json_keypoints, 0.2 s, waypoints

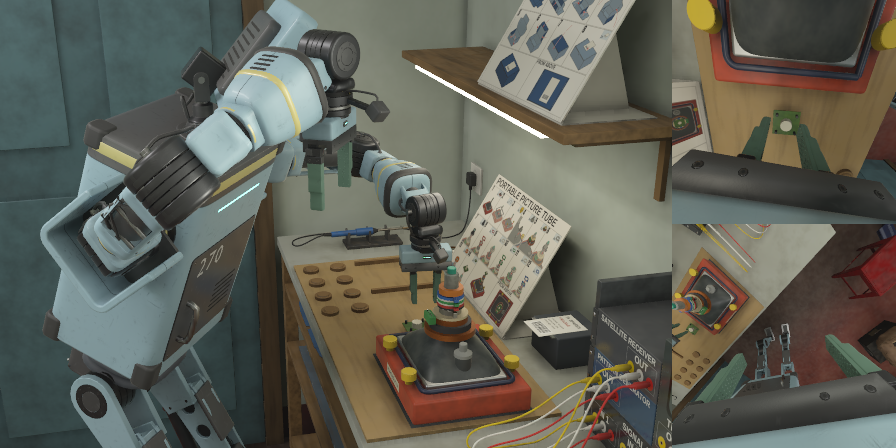R 403 -182 526, 0 0 -100, 0 -100 0, 110. L 422 346 114, 1 0 -100, -92 -40 -1, 38. Base. Camera 844 -1352 926, -33 88 -34, 94 34 -2
{"right": {"points": [402.7, -182.4, 646.5, 402.8, -117.1, 526.6, 402.8, -247.1, 526.3]}, "left": {"points": [421.4, 345.1, 234.0, 395.8, 334.0, 113.8, 448.6, 357.2, 114.2]}, "base": [0.0, 0.0, 0.000]}

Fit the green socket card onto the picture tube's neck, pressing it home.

{"right": {"points": [402.8, -182.4, 646.4, 402.8, -117.2, 526.5, 402.9, -247.2, 526.3]}, "left": {"points": [404.1, 366.3, 209.0, 380.5, 351.4, 88.8, 430.3, 380.5, 89.2]}}
